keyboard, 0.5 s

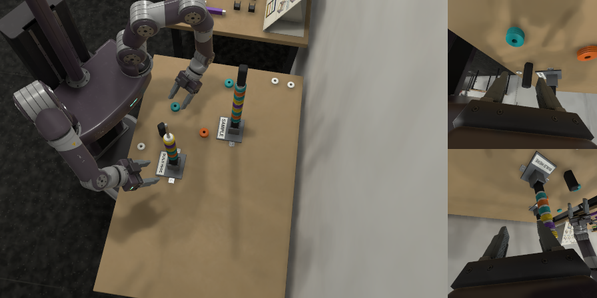R -197 1295 441, 61 71 35, -49 1 87, 60. L -132 1461 806, -49 70 -53, 74 0 -68, 60. Base. Camera 1568, 4 93 38, 100 -4 0

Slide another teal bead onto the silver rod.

L> a8 f43 w30 e1
